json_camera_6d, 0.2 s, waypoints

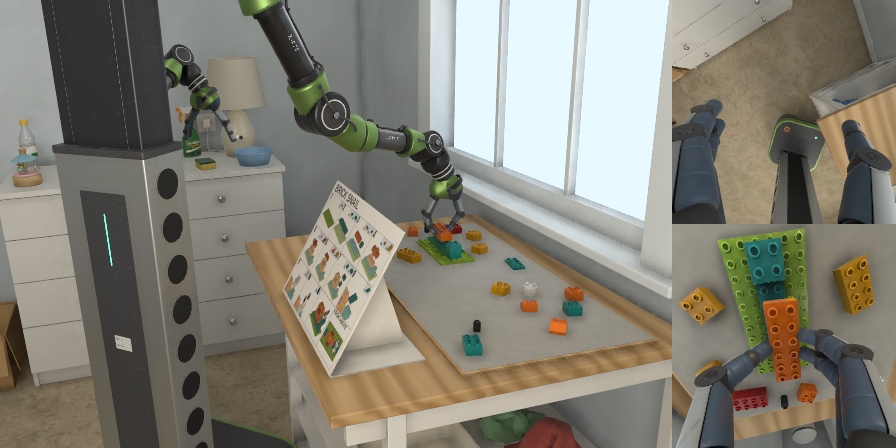R 289 11 1788, -6 96 28, -98 -1 -18, 25, tips 0 -20 144, 12 22 146, -12 22 146. L -382 -268 1973, 3 87 50, 96 10 -25, 126, tips 0 75 145, 12 -74 147, -12 -74 147. Base. Camera 634, -4 -95 -30
{"right": {"position": [0.289, 0.011, 1.788], "rotation": [0.171, 0.288, -0.942, -0.983, -0.012, -0.182], "gripper": 0.025, "thumb": [0.000, -0.020, 0.144], "index": [0.012, 0.022, 0.146], "middle": [-0.012, 0.022, 0.146]}, "left": {"position": [-0.382, -0.268, 1.973], "rotation": [0.268, -0.487, 0.832, 0.963, 0.105, -0.249], "gripper": 0.126, "thumb": [0.000, 0.075, 0.145], "index": [0.012, -0.074, 0.147], "middle": [-0.012, -0.074, 0.147]}, "base": [0.000, 0.000, 0.000]}

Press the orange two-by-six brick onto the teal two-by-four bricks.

{"right": {"position": [0.292, 0.018, 1.790], "rotation": [0.203, 0.292, -0.935, -0.977, 0.005, -0.211], "gripper": 0.010, "thumb": [0.000, 0.009, 0.129], "index": [0.012, -0.006, 0.134], "middle": [-0.012, -0.005, 0.135]}, "left": {"position": [-0.381, -0.268, 1.973], "rotation": [0.268, -0.486, 0.832, 0.963, 0.104, -0.249], "gripper": 0.126, "thumb": [0.000, 0.075, 0.145], "index": [0.012, -0.074, 0.147], "middle": [-0.012, -0.074, 0.147]}, "base": [0.000, 0.000, -0.001]}
